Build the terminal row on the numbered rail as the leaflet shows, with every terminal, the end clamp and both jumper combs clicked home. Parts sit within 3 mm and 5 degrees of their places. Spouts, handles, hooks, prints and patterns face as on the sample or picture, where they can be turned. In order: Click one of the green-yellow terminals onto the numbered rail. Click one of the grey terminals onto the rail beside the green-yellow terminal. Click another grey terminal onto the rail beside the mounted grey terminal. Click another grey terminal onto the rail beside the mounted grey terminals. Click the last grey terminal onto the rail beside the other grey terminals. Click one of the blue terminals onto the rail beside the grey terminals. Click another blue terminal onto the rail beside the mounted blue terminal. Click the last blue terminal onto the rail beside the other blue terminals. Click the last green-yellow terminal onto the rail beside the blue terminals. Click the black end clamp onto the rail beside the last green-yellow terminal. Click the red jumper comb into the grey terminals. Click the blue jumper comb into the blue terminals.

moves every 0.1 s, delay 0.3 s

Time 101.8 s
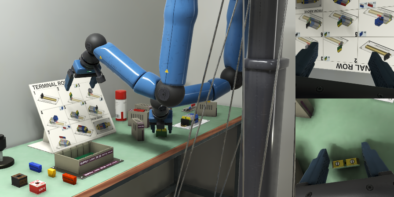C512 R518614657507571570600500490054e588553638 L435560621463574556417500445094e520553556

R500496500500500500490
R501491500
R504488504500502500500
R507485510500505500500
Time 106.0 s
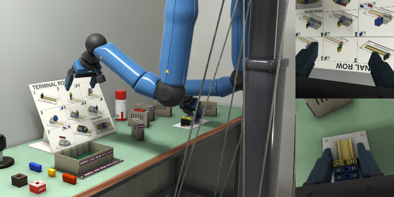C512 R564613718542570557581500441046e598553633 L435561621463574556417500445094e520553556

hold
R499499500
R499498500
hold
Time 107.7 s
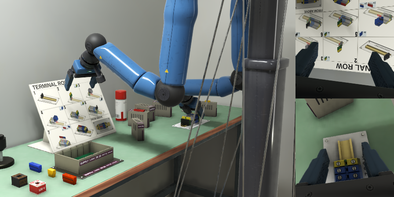C512 R563613718542571557581500441062e598553633 L435560621463574556417500445094e520553556

R500487500
R499482500499500502500
R492480498498500506500
R478481494497501511500
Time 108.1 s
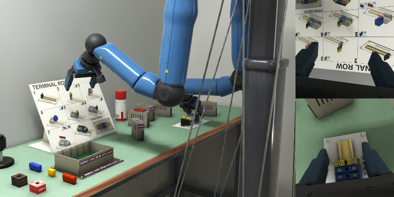C512 R563611718542571557581500441062e598553633 L435560621463574556417500445094e520553556

R464484490495501515496
R453486487495501516500
R448488486495501515500
R447489485494502514500
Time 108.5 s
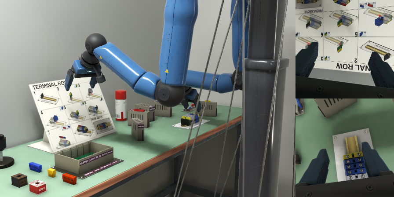C512 R557602716533577554580508440062e599553633 L435560621463574556417500445094e520553556

R446488485492502513500
R446487485492502514500
R447487485492503514500
R447488484490504513500
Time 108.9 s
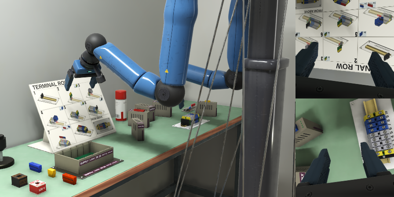C512 R534597710516587547575520437058e593554638 L435560621463574556417500445094e520553556

R446489484489504512500
R446492484488505511500
R446496484488505510500
R446502484488505509500
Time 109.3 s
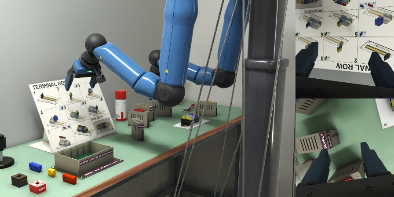C512 R510591703499594535567526431058e581553645 L435560621463574556417500445094e520553556

R448509484487505508500
R450516483487505507500
R452521483488505505500
R455526483487505503500
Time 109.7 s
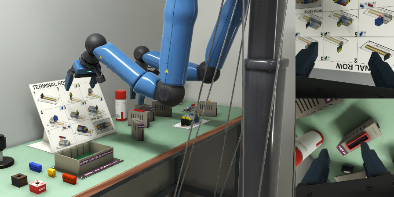C512 R483592696487598515557520420058e562548653 L435560621463574556417500445094e520553556

R462528484487505502500
R475526489489505501500
R487521494492504500500
R496515498496502500500
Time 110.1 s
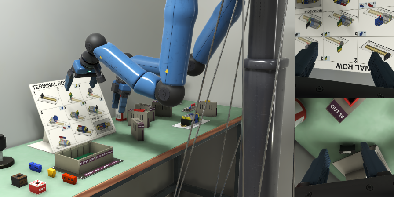C512 R465601689483598499551508414058e551542657 L435560621463574556417500445094e520553556

R500510500
R501505500500500501500
hold
hold
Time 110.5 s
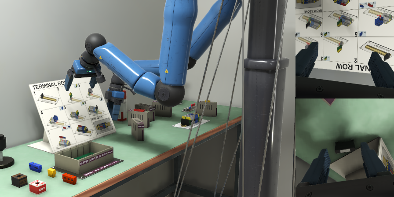C512 R460609687482598491546500411058e542536661 L435561621463574556417500445094e520553556

hold
R500504501
R500510501499501500500
R500514500499502500500
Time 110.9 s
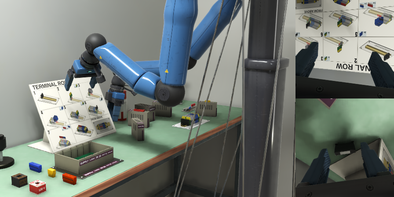C512 R460610687482598491546500411058e542536661 L435560621463574556417500445094e520553556

R500516500
R500512500
R500506500
R500503500
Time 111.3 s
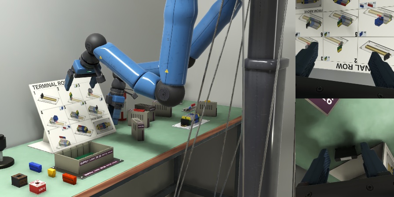C512 R460615687482598490545499411058e541535661 L435560621463574556417500445094e520553556

hold
hold
R500499500500500500460
R500499500500500500460
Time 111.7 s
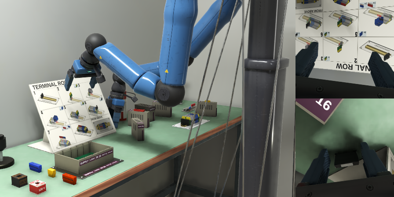C512 R460618687481598490545499411058e540534662 L435560621463574556417500445094e520553556

R501500500500500500460
R501500500500500500460
R500500500500500500460
R500500500500500500490
R500499499500500500490
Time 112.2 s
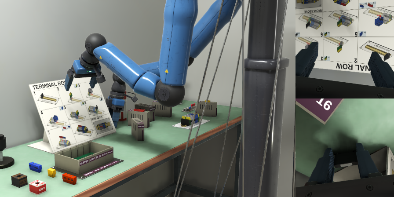C512 R460618687481598490545499411041e540534662 L435560621463574556417500445094e520553556

R500495499500500500490
R501490500
R505481502500498500500
R509472504500496501500
R520465508500495501500
